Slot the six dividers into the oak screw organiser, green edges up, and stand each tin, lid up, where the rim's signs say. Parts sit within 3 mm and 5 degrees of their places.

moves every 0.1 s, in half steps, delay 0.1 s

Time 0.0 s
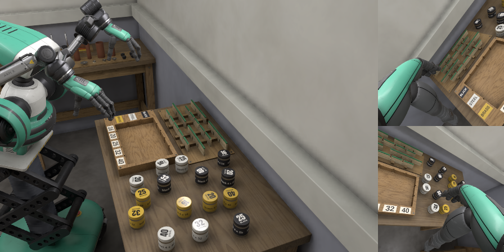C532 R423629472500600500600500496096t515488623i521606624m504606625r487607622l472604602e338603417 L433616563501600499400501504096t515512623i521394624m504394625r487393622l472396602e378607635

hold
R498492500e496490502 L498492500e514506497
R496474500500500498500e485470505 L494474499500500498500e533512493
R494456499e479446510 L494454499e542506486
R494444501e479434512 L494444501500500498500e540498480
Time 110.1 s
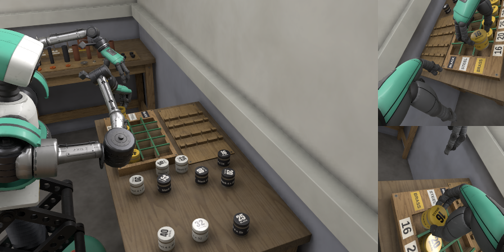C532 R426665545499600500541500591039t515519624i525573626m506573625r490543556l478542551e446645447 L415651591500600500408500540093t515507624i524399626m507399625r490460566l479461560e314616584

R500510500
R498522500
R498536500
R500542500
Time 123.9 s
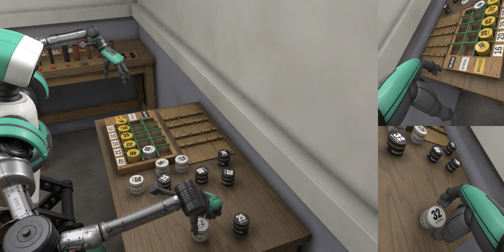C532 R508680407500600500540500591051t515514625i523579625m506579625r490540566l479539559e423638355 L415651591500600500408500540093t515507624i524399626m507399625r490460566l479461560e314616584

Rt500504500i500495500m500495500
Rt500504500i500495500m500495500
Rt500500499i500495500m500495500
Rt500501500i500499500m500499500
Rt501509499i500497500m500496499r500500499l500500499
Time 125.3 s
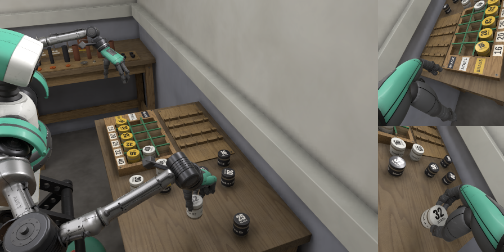C532 R503665417500600499541501591039t515519625i524572625m506573625r490540560l479540554e424636355 L415651591500600500408500540093t515507624i524399626m507399625r490460566l479461560e314616584

R444494603
R446498605
R446498605r500501499l500501499e528512525
R444500605
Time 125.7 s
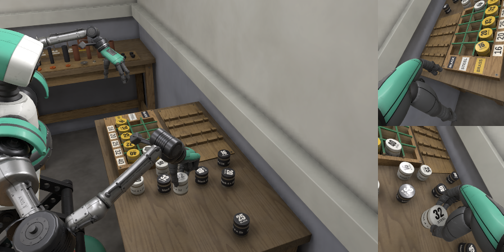C532 R492663438500600499541501591039t515519625i524573625m506573625r490541557l479540552e428638358 L415651591500600500408500540093t515507624i524399626m507399625r490460566l479461560e314616584

R444498603
R444498603r499501499l500501499
R446498603
R446498605
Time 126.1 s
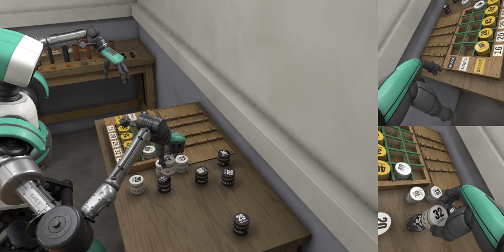C532 R481663459500600499541501591039t515519625i524573625m505573625r490542556l478541551e436642367 L415651591500600500408500540093t515507624i524399626m507399625r490460566l479461560e314616584

R446498605e545514571
R444498603e543508577
R444498603e540506584
R444500603e535506590
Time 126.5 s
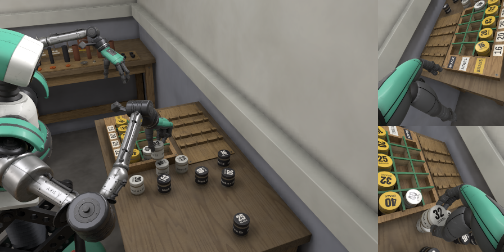C532 R470663481500600499541501591039t515519625i524573625m505573625r490543556l478542551e445645381 L415651591500600500408500540093t515507624i524399626m507399625r490460566l479461560e314616584

R448504597
R453506588
R461506571
R473506552
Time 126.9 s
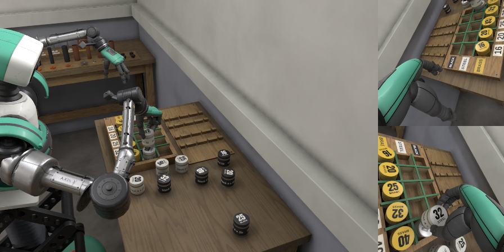C532 R460663501500600499541501591039t515519625i524573625m505573625r490543556l478542551e452646399 L415651591500600500408500540093t515507624i524399626m507399625r490460566l479461560e314616584

R485504527
hold
hold
hold
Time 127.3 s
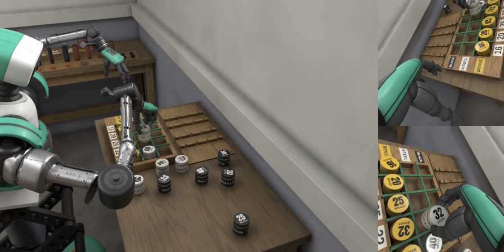C532 R456665508500600499541501591039t515519625i524573625m505573625r490543556l478542551e453646406 L415651591500600500408500540093t515507624i524399626m507399625r490460566l479461560e314616584

hold
R498510500
R498522502
R498536502
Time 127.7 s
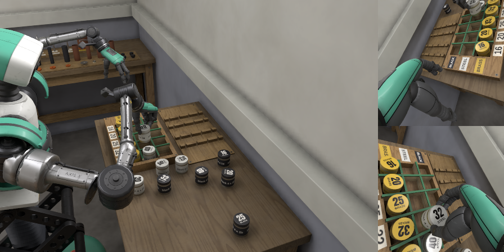C532 R456665508500600500541500591039t515519625i524573625m505573625r490543556l478542551e453647406 L415651591500600500408500540093t515507624i524399626m507399625r490460566l479461560e314616584

R500542500
R500546500
R500544500
R498536500
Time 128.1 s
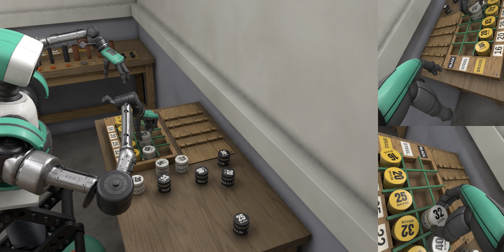C532 R456673508500600499541501591039t515519625i524573625m505573625r490543556l478542551e451651405 L415651591500600500408500540093t515507624i524399626m507399625r490460566l479461560e314616584

R498528500t501516497i499491498m501492498
R500514500t500506499i500497499m500497499
R500506500t500499500i500501500m500501500
Rt500499500i500502500
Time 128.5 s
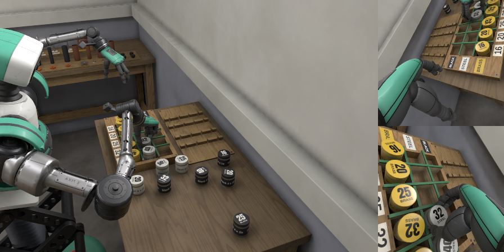C532 R456680508500600500541500591040t515518625i524573625m506573625r490543556l478542551e450654404 L415651591500600500408500540093t515507624i524399626m507399625r490460566l479461560e314616584

Rt500499500i500502500m500502500
Rt500498500i500502500m500502500
Rt500495500i500506500m500506500r500499501l500499501
R500500500t500493500i500507500m500507500r501497503
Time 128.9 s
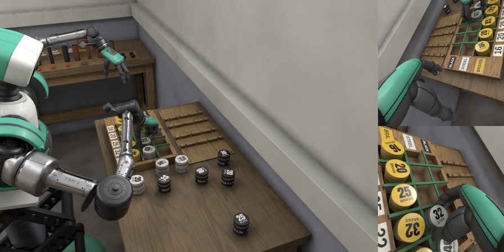C532 R456680508500600500541500591045t515515625i524576625m506576625r490542556l478542551e450654404 L415651591500600500408500540093t515507624i524399626m507399625r490460566l479461560e314616584

Rt500496500r500498506l501498505
Rl501499503
R500496498r500500503l501499506
R500480498m501501500r500500502e506484501
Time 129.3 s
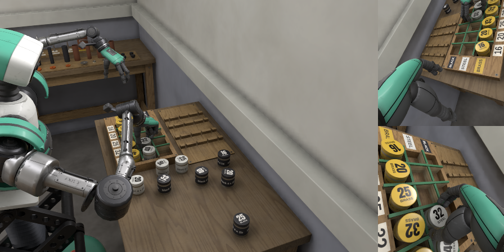C532 R456680508500600500541500591057t514511625i524582625m506582625r490540561l478540555e450654404 L415651591500600500408500540093t515507624i524399626m507399625r490460566l479461560e314616584

R505462494r500500502l500499504
R530458479r500500502l500500502
R556466459r500500502
R578480445r500500502
